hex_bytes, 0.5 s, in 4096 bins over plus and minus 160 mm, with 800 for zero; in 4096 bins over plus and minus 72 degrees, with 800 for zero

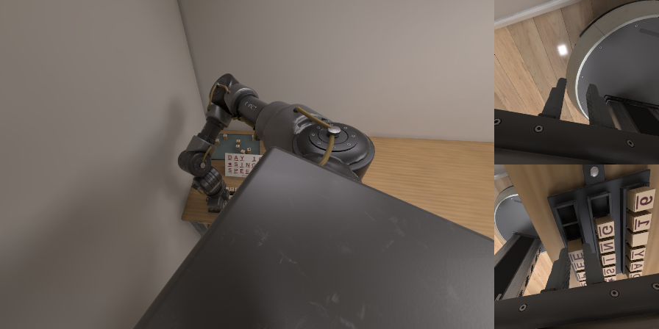R -103 676 294, 14 99 -1, 8 0 100, 19. L -154 1093 -278, 0 100 -1, 53 0 85, 30. Base. Head -58 53. Camera 1573, 0 80 61, 100 0 0

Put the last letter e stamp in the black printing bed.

80680C834800800800EB6800800800800800800BA3800800800800800
